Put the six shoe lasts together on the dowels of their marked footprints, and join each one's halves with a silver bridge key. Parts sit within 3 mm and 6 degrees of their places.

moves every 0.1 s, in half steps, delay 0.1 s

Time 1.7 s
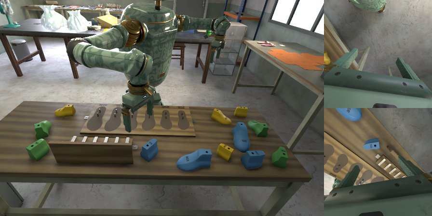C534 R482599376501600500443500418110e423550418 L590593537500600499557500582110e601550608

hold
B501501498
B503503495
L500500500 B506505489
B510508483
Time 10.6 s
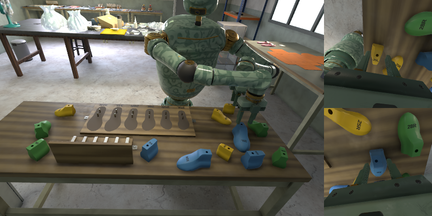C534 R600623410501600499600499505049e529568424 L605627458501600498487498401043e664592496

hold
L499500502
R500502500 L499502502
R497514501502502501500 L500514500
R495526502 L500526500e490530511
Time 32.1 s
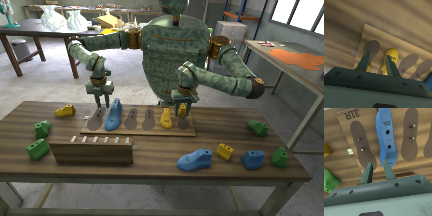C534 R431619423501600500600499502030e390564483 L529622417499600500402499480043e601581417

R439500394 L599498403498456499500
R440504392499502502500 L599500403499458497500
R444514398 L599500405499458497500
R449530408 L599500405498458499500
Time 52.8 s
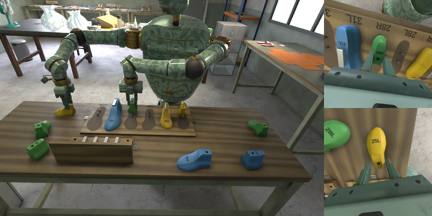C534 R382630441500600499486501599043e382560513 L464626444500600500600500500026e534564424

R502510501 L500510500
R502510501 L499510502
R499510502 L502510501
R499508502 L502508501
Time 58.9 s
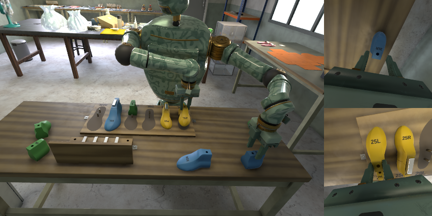C534 R533624436500600500401500490025e462558439 L592624366500600499511499401049e627575430

R500508506 L500508500
R499510502 L500508500
R500510500 L499508502
R500510500 L499508502
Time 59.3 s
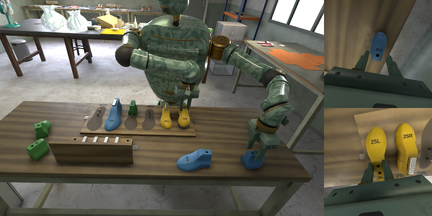C534 R533626437500600500400500491025e462559439 L592626366500600499511499401049e627576430

R500508500 L499508502
R499510502 L500508500
R499510502 L500508500
R500510500 L500508500
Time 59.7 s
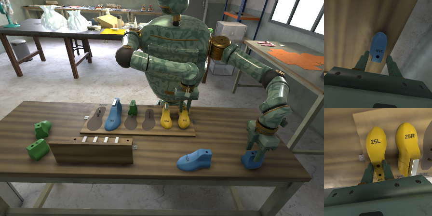C534 R533629437500600500400500491025e462560439 L592628366500600499511499401049e627577431

R500510500 L499508502
R502508501 L499506502
hold
L502500501
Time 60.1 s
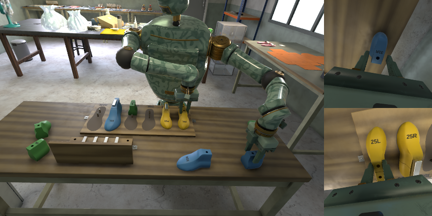C534 R533630437500600500400500491025e462561439 L592630366500600499511499401049e627578431

R499502502 L502500501
hold
hold
R500498500
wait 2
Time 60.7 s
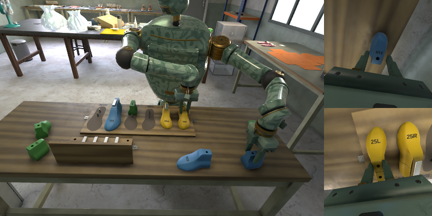C534 R533630437501600500400501491025e462562439 L592630366500600499511499401049e627578431

hold
R499498502498500499515 L500498500500500500460
R499500502 L500498500500500500460
R500500500500500500500 L499498502500500500460
L499500502500500500472
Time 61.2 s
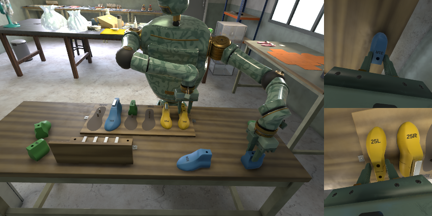C534 R533630437501600499400501491040e462561439 L592630366500600499511499401028e627578431

hold
R499496502 L499498502
R499492502 L499494502
R499478502 L497482503
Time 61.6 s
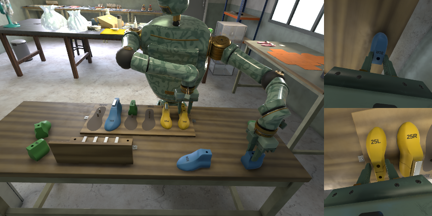C534 R533630437500600500400500491040e462561439 L592630366500600499511499401029e627578431

R497458501 L492464506500498500500
R487440495500502500500 L474448519500492500500
R470430490500506500506 L451436536500486500500
R443436480500510500500 L423430556500480500500
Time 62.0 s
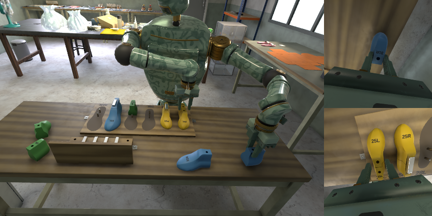C534 R532623436501600500400501491040e461556439 L590624368500600499514499401029e628575431

R417452471500516500500 L400426569500474500500
R398472465500520500500e406484516 L386428579502470501500
R387488461502520501500e399496522 L383430582502468501500
R381496459502520501500e401498529 L384438583502468501500
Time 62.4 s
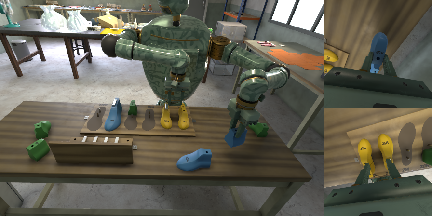C534 R517612430501600499400501502046e445550441 L571610381500600498531498405029e626568428

R377498457499522502500e403498536 L382450584502468501500
R379498458499524502500 L381466586502466501500
R379500458499524502500 L381482586502466501500
R379500458500522500500 L382492584502468501500
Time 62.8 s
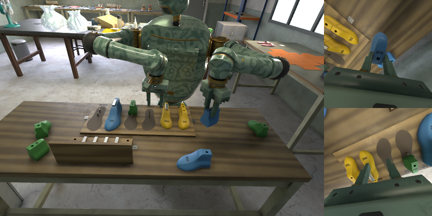C534 R492612421501600500401501517046e425550449 L548600398500600499552499415029e616558421

R379500458500522500500 L382496584500468500500
R379500458499522502500 L381498586500468500500e390468470
R379498458499522502500 L381498586501466503500e383472478
R382498457499522502500 L384498585501468503500e379472488
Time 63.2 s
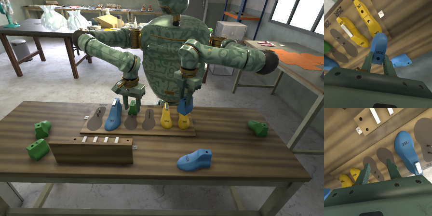C534 R467612412501600500406501533046e411549458 L524599414501600499570499429029e596550413

R382498457499522502500 L384498585499468502500e374468498
R380498456499522502500 L384498585500468500500e367468511
R380498456499522502500 L382498584501466503500e367470524
R384498457499522502500 L382498584501468503500e372476534
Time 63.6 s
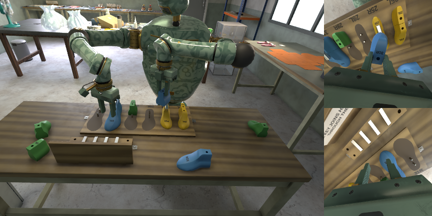C534 R442612403501600500412501547046e404550464 L500599431501600499585499447029e570544413

R385498458499522502500 L384498585501468503500e372478546
R399498463497518501500 L395498576499470502500e389482550
R418498469497514501500 L412498565499476502500
R446498479499510502500 L439498547501482503500
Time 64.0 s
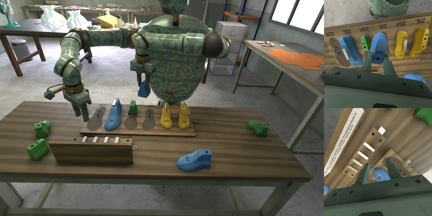C534 R418612395501600500420501560046e403550465 L477599447501600499595499467029e544539421

R472498488499506502500 L466498526501490503500
R491500495 L485498512
L494498504
R502498501
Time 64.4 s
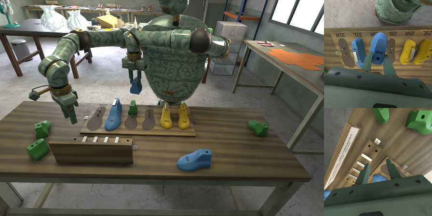C534 R410612392501600499423501564046e404551464 L468599454500600499597500475029e536538427

R502498501500500500500 L499498502
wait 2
R502498501
hold
R504498501 L504498501
hold
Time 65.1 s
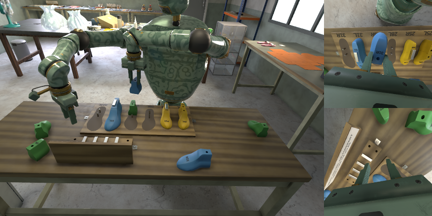C534 R410612391500600499423501564046e404551464 L468599454499600499597500475029e535538427

R502496501
L499498502
R500498500
B500499500
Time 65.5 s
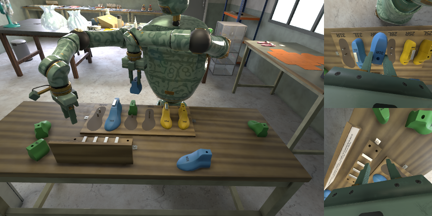C534 R410612391500600499423501564046e404551464 L468599454499600499597500475029e535538427

B501494503
B502485508
B503474514
B503464518
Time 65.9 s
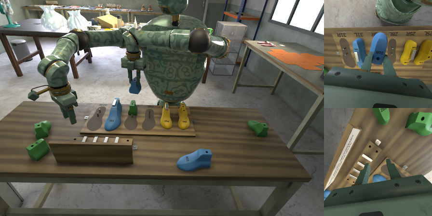C534 R409612390500600499423501563046e402551463 L467599454499600499597501476029e534538427

B504456522
B506449526
B507444529
B507441531
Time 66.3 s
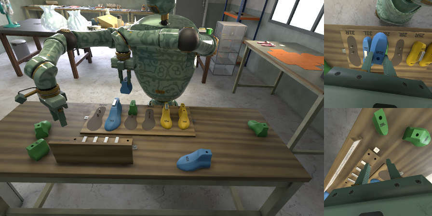C534 R400612386500600499419501558046e389551458 L454599453499600499598500482029e523538430

B507440531
B507441530
B507443529
B506448527
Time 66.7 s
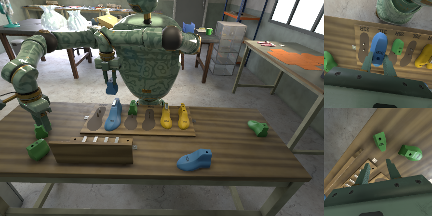C534 R389612378501600499414501551046e371551448 L436599449500600499600500491029e507538433

B506455524
B504463519
B503472514
B502481509
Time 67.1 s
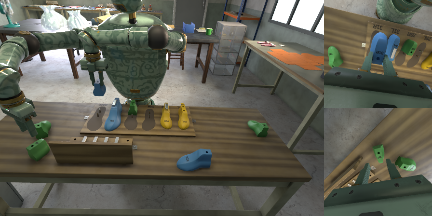C534 R380612371501600499411501545046e358551440 L422599445500600499600500498029e494538434

hold
hold
hold
hold
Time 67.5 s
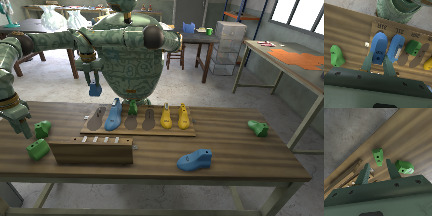C534 R378612369501600499410501543046e355551438 L419599444500600499600500500029e491538434

hold
hold
hold
R501500503 L501502503500502500500
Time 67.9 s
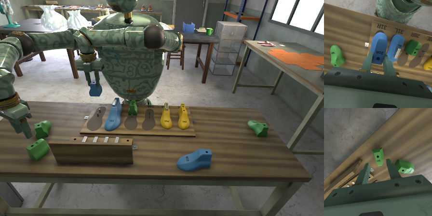C534 R378612369501600499410501543046e355551438 L419599444500600499600500500029e491538434

R503506503 L504508501500504500500
R504516501 L504524501
R502526501 L502542501
R500536500 L499560502
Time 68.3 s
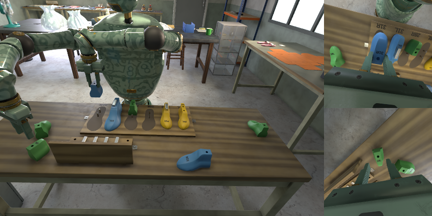C534 R379613369501600499410501543046e355552438 L420602444500600499600500498029e491540433

R499540502 L499568502
R499540502 L501564503
R500532500 L501552503
R500520500 L501532503
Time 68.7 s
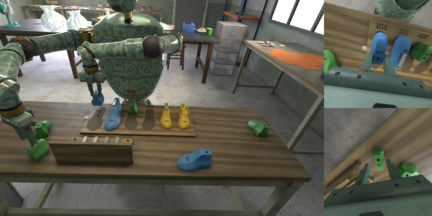C534 R378622369501600500410501543046e355556437 L419615444500600499600500498029e490548432

R501508503 L499516502
L500504500
hold
R500498500
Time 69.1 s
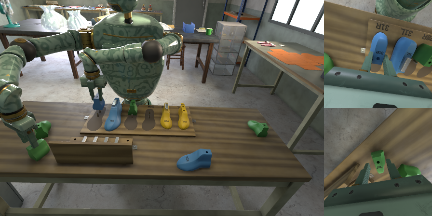C534 R378625369501600499410501543046e355558437 L419620444500600499600500498029e490551432

hold
R500500500
R500504500 L501502503
R502508501 L502506501
R502508501 L502510501
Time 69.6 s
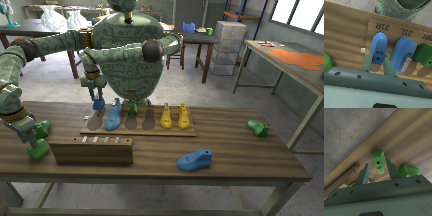C534 R378625369501600499410501543046e355558437 L419620444500600499600500498029e490551432

R500508500 L502510501
R499510502 L499510502
R499510502 L499510502
R499510502 L499510502
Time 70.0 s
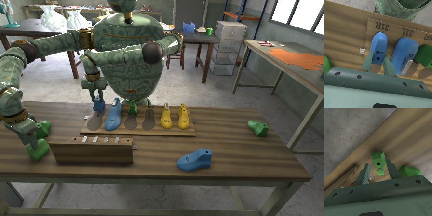C534 R378627369501600499410501543046e356559437 L420623444500600499600500498029e490553431

R502510501 L501510503e501516498
R502510501 L501510503
R502508501 L500508500
R499508502 L500508500
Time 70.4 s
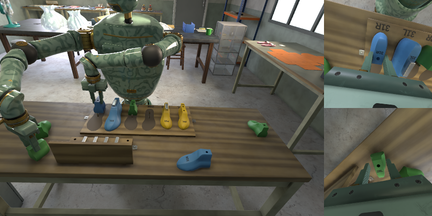C534 R379630369501600500410501543046e356561436 L420625444500600499600500498029e490555431

R499508502 L499508502
R499506502 L501506503
R502502501
hold
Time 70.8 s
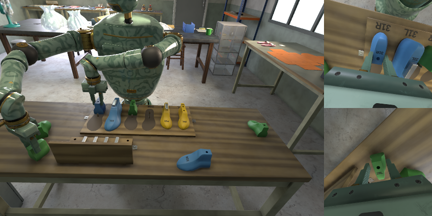C534 R378632369501600499410501543046e356562436 L420627444500600499600500498029e489557431

hold
R499498502500500500460 L500500500500500500517
R499498502500500500460
R499498502500500500460
